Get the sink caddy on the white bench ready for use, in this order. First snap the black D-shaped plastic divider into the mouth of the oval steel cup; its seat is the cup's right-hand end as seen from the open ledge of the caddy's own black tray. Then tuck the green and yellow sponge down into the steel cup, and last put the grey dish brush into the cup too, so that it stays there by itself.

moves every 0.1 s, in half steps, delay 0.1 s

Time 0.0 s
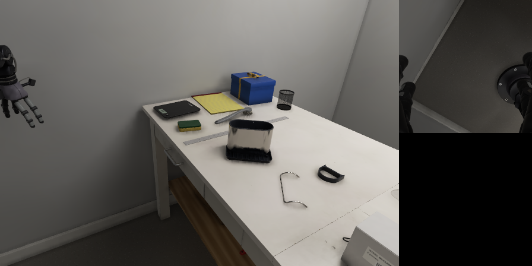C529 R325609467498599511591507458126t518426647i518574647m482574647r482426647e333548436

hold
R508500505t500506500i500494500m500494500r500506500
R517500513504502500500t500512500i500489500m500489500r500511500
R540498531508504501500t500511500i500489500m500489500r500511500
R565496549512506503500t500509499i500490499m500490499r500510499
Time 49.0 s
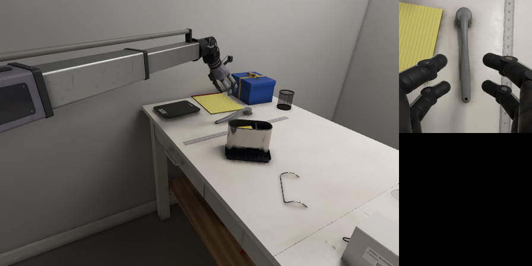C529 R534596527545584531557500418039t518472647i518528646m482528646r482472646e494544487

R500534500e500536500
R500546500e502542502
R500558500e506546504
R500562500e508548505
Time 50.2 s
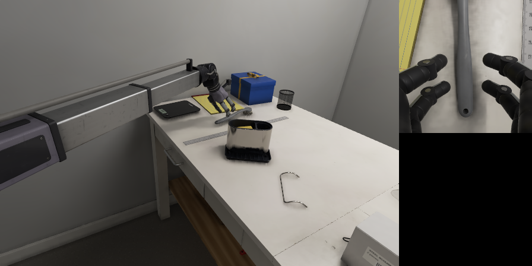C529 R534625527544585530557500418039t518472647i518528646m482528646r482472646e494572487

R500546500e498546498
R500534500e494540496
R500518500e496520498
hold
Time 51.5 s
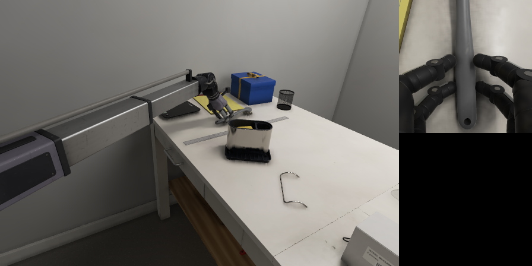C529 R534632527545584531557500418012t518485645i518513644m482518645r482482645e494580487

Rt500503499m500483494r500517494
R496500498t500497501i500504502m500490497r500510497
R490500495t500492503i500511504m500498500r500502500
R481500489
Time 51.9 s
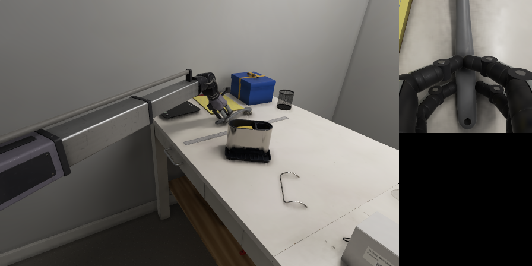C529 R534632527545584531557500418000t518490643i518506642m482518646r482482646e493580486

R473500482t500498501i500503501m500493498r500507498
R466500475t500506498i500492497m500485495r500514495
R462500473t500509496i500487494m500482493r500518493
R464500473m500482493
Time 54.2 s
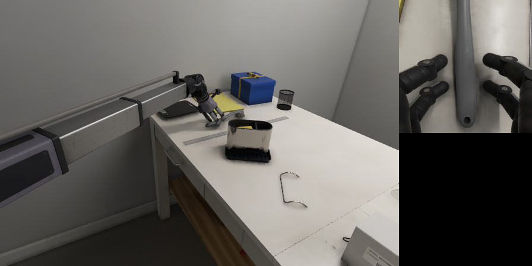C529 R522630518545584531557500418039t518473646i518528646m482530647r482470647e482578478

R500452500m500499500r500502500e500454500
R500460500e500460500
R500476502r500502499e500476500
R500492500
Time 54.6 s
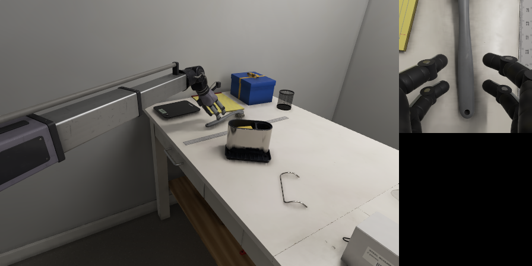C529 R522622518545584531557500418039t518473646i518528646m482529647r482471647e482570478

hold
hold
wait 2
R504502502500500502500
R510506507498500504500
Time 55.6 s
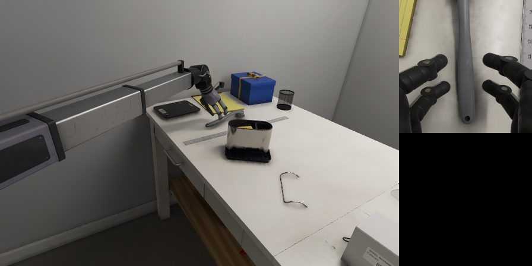C529 R526624521538588528557502418039t518473646i518528646m482529647r482472646e491570483

R538518525494498522500
R538518525494496524500
R536514525494496522500
R536512525494496522500
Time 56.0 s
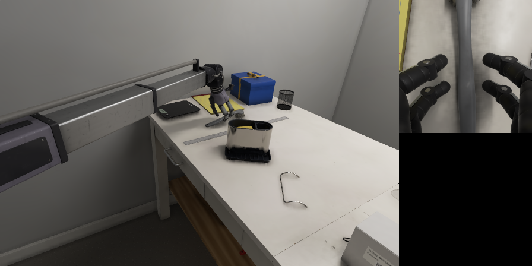C529 R533628526523594525558507419039t518473646i518528646m482529647r482472646e507570490

R531508520497494518500
R523506518499496514500
R515504511499498510500
R510502507500498506500
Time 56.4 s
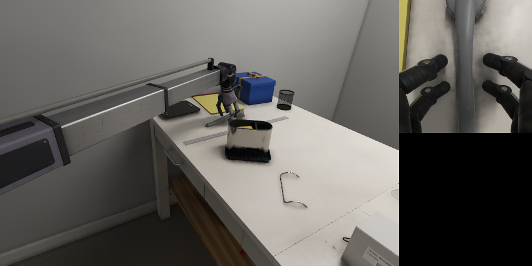C529 R538630530511596524559513421039t518473646i518528646m482529647r482472646e518570495

hold
hold
R500500500
hold
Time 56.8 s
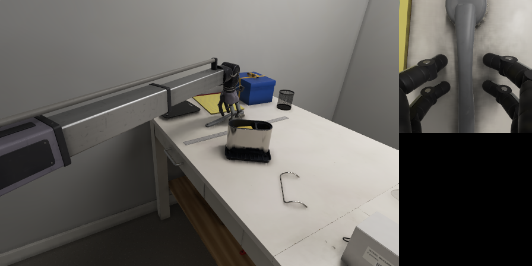C529 R539630530510597524560514421038t518473646i518527646m482528647r482472646e519570495

Rt500502500i500498500m500497499r500502500
Rt500504500i500495500m500494499r500505500
Rm500495500
Rt500504500i500496500m500496500r500504500
Rt500504500i500496500m500496500r500504500
Rt500504500i500496500m500495500r500504500
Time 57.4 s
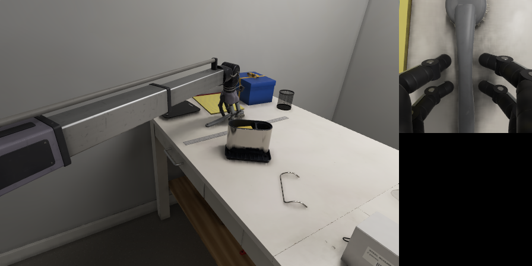C529 R539630530510597524560514421028t518478646i518522646m482523646r482478646e519570495

Rt500504500i500496500r500504500
Rt500504500i500496500m500496500r500504500
Rt500504500i500496500m500495500r500504500
Rt500504500i500496500r500504500
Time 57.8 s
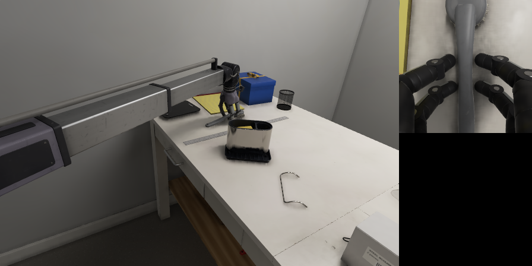C529 R539630530510597524560514421018t518483646i518517646m482517646r482482646e519570495

Rt500504500i500496500m500496500r500504500
Rt500504500i500496500m500498500r500505500
Rt501500500i500499500r500501500
Rt500505498i500492497m500491497r500508497
Rt500510496i500484493m500483493r500515493
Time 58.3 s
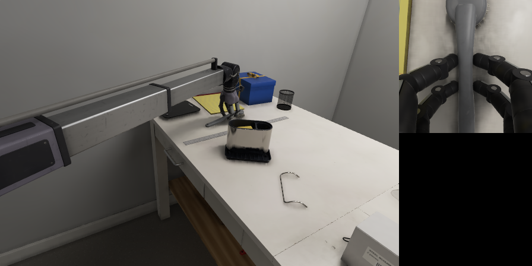C529 R539630530510597524560514421013t519486646i518515647m482515647r482485647e519570495

Rt500513494i500480491m500480491r500520491
Ri500483492m500482492r500518492
Rt500508497i500489495m500488495r500512495
hold
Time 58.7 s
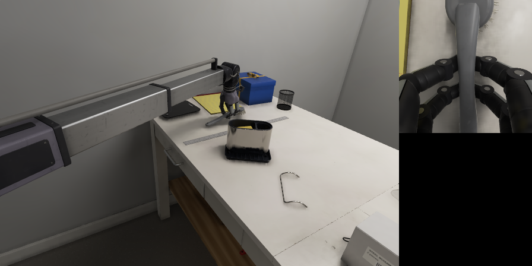C529 R539630530510597524560514421000t519493643i518504642m482505643r482494643e519570495

Rt500495503i500509504m500505504r500495504
Rt500499503m500502503r500498503
Rt500492502i500509503m500509502r500492502
Rt500489501i500511502m500513501r500488501
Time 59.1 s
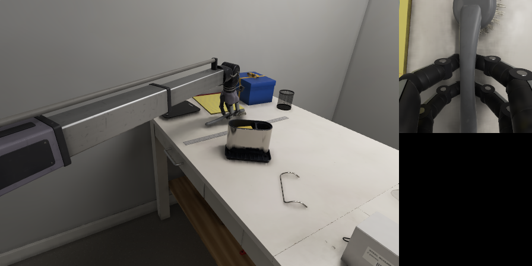C529 R539630530510597524560514421006t519490647i518513646m482509646r482491646e519570495

Rt500484500i500517500m500517500r500483500
Rt500487500i500516500m500515500r500485500
Rt500492500i500509500
Ri500502500
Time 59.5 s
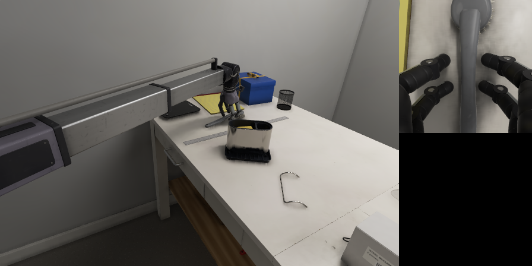C529 R539630530510597524560514421039t519473647i518529646m482527646r482473646e519570495

Rm500501500
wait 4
R500498500
R500494500
R500492500
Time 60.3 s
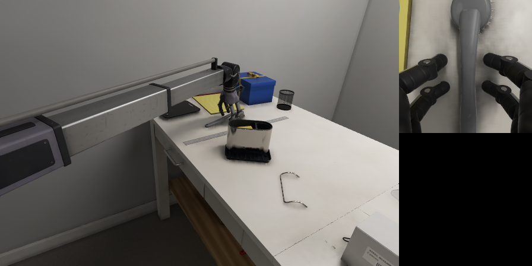C529 R539629530510597524560514421040t519472647i518528646m482528646r482472646e519570495

hold
hold
R500500500
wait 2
R498500496t500504500i500497500m500497500r500503500
R496500494t500505500i500495500m500495500r500504500
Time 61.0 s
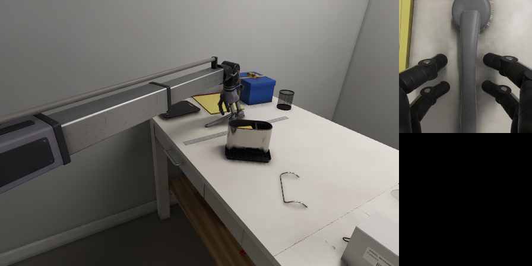C529 R539629530510597524560514421040t519472647i518528646m482528646r482472646e519569495

R495500492500502500500r500504500
R497500492t500503499
Rt500507498i500491498m500491498r500509498
R500500498t500505500i500496500m500496500r500504500
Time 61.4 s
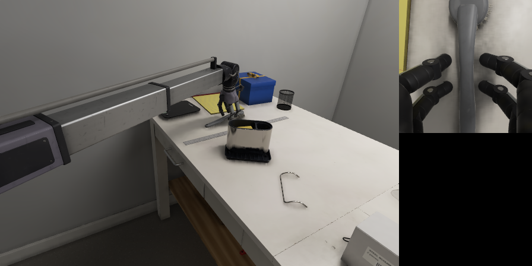C529 R538629529510597524559514420030t519477647i518524646m482523646r482476646e518569494

Ri500496501m500496501r500504501
Rt500503501i500497501m500497501r500502501
Rt500504500i500496500m500496500r500504500
Rt500505500i500494500m500495500r500505500
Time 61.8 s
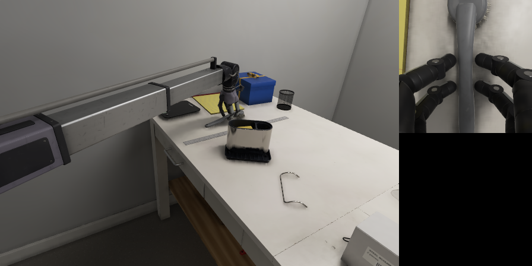C529 R538629529510597524559514420019t519483647i518518647m482518647r482481647e518569494

Rt500505500i500495500m500495500r500505500
Rt500501500i500498500m500498500r500501500
R500500500t500506497i500491496m500491496r500508496
Rt500511494i500484492m500483492r500516493
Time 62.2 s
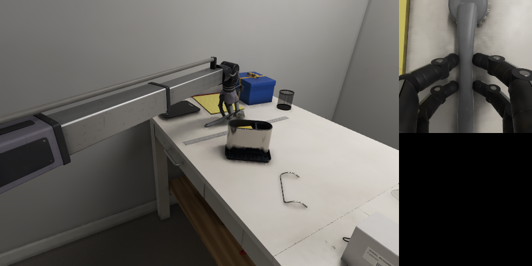C529 R538629529510597524559514420013t519486647i518515647m482516647r482484647e518569494

Rt500514493i500480490m500480490r500520491
Rt500513494i500481491m500481491r500519492
Ri500482492m500482492
hold
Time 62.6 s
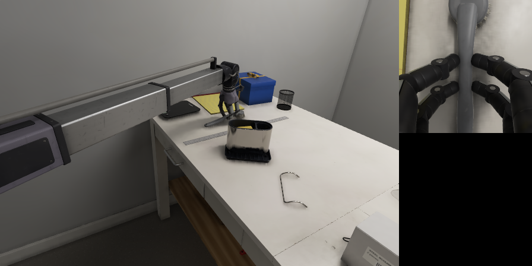C529 R538629529510597524559514420011t519487646i518514646m482514646r482485646e518569494

hold
R500494500
R500482500e500482500
R500464500e500466500
R500452500e500456498
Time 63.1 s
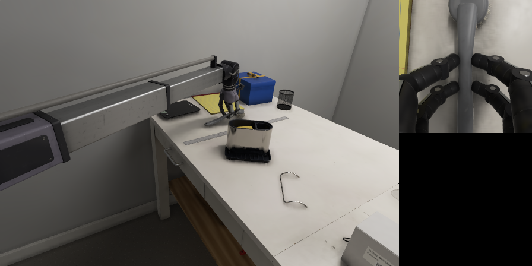C529 R538625529510597524559514420011t519487646i518514646m482514646r482485646e518566494

R500446500e500452498
R500454500e500454500
R498468500e500468502
hold
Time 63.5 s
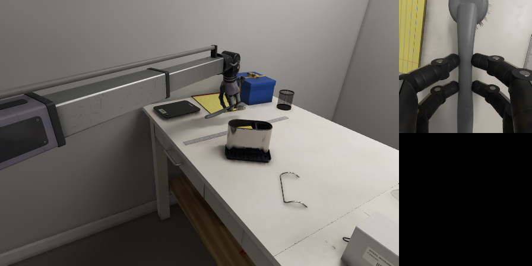C529 R538616529510597524559514420011t519487646i518514646m482514646r482485646e518557494

hold
hold
hold
hold
R500498496504494502500
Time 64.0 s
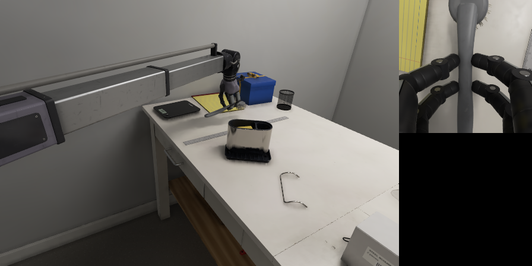C529 R538616529510597524559514420011t519487646i518514646m482514646r482485646e518557494

R499496490510486505500
R496488480519476507500
R492480471531464508500
R495466462544456505500
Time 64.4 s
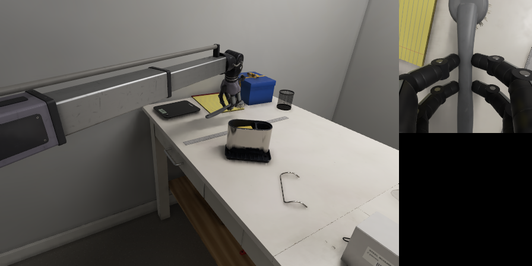C529 R537614526501593537570526433011t519487646i518514646m482514646r482485646e521557483

R499450456552452502500
R502436450556456496500
R508424446561462489500
R517412437564468481500
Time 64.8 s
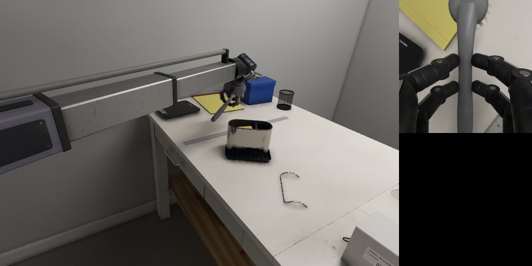C529 R537604518488576564585541467011t519487646i518514646m482514646r482485646e527557464

R525406432564476477500
R534408424560484474500
R540410417556492472500
R545416411550500472500
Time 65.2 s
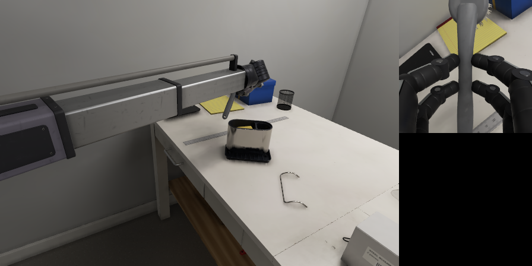C529 R543582502488542590595530499011t519487646i518514646m482514646r482485646e532556430

R547424407544506473500
R549434403538508475500
R550440399532512476500
R548448397526514480500
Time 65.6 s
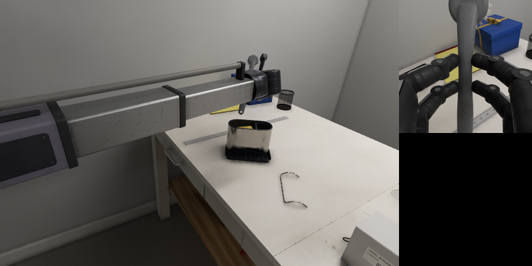C529 R552569485497520598599514500011t519487646i518514646m482514646r482485646e533557412

R546452399521516482500
R539462413517514485500
R531472428513512489500
R520482451509508493500
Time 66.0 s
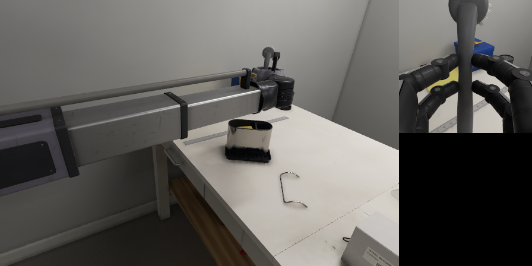C529 R561560464510505599600501490011t519487646i518514646m482514646r482485646e534556390

R512488469506504494500
R505494486
hold
hold
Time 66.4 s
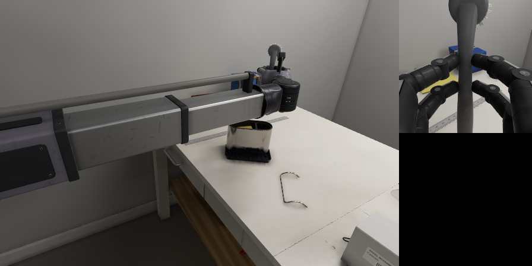C529 R563558460512502599599499489011t519487646i518514646m482514646r482485646e534557386

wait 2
R500504500
R500516500e498518500
R500534500e498534500
R500548500e498544500
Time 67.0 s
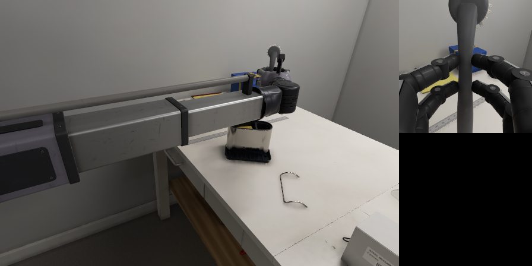C529 R563561460512502599599499489011t519487646i518514646m482514646r482485646e534560386

R500558500e498548500
R500560500e498546500
R500556500e498546500
R500552500e498548500
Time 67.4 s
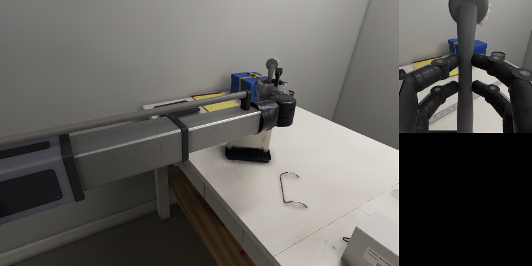C529 R563572460511504599599499489011t519487646i518514646m482514646r482485646e534570386

R500546500e498546500
R500534500e498542500
R500518500e498524500
hold
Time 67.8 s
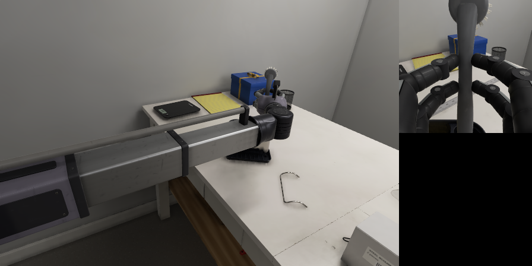C529 R563579460511502599599499489011t519487646i518514646m482514646r482485646e534578386

hold
hold
hold
R500504502498500500500
R500510504496500500500
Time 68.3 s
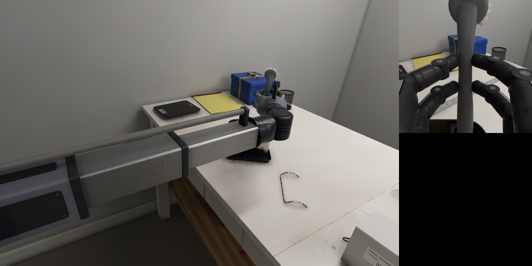C529 R563579460512502599599499489011t519487646i518514646m482514646r482485646e534578386

R499520510490500501500
R499530512486500503500
R499538516482500503500
R501544516478500502500
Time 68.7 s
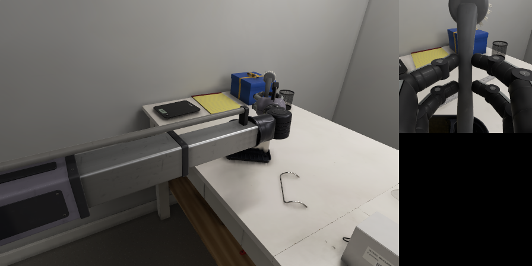C529 R563584462511510599599499489011t519487646i518514646m482514646r482485646e534578389

R501546514478500502500
R503544512478500502500
R503540508480500502500
R504532506484500501500
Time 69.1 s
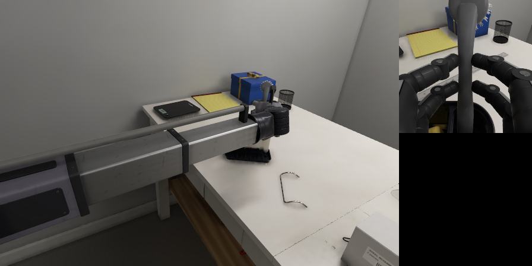C529 R563593465511525596599499489011t519487646i518514646m482514646r482485646e535578393

R502522504488500501500
R500514504492502501500
hold
R500502500498500500500
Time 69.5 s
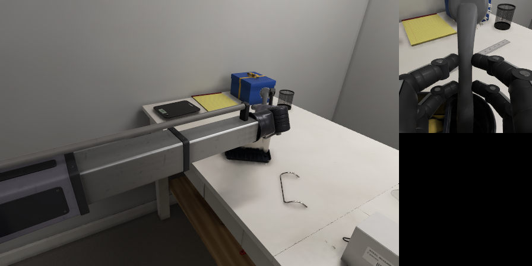C529 R564598466511532594599499488011t519487646i518514646m482514646r482485646e535578394

R500500500
hold
Rt500509496i500486494m500487495r500515494
Rt500503499i500495499m500495499r500505499
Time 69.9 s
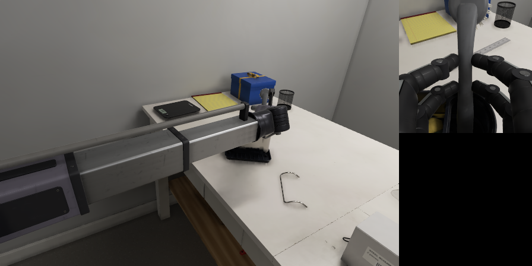C529 R563598465511532594599499488011t519487646i518514646m482514646r482485646e536578394

Rt500499500i500501500m500501500r500499500
Rt500499500i500501500m500501500r500499500
Rt500498500i500502500m500501500r500498500
Rt500498500i500502500m500502500r500498500
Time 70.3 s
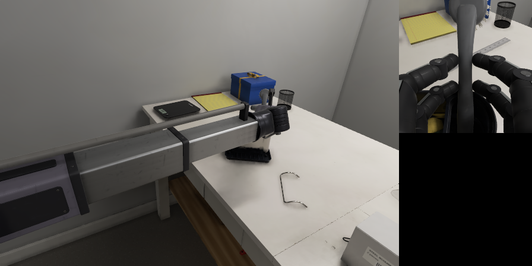C529 R563598466511532594599499488014t519485646i518515646m482516646r482483646e535578394

Rt500494500i500506500m500506500r500494500
Rt500489500i500511500m500511500r500489500
Rt500490500i500510500m500510500r500492500
R500500500t500493500m500507500r500495500
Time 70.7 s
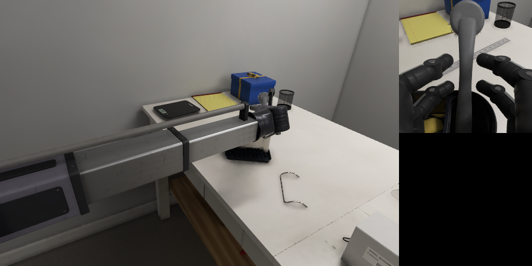C529 R563598466511532594599499488030t519477646i518523647m482523647r482475646e535578394

Rr500498500
hold
R500500498i500501500
R501498492
R499496482502500500500
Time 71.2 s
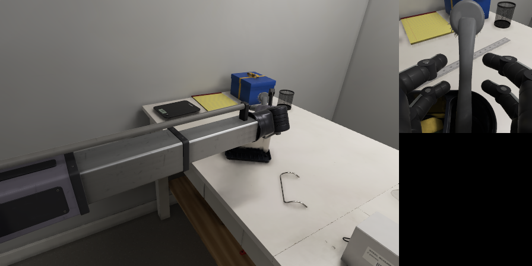C529 R564598465511532594599499488039t519472646i518528647m482528647r482472646e535578394

R497492462504500500500
R496488444506500500500t500497500i500503500m500503500r500497500
R495486427508500499500t500491500i500509500m500509500r500491500
R494484421508500499500t500486500i500514500m500514500r500486500
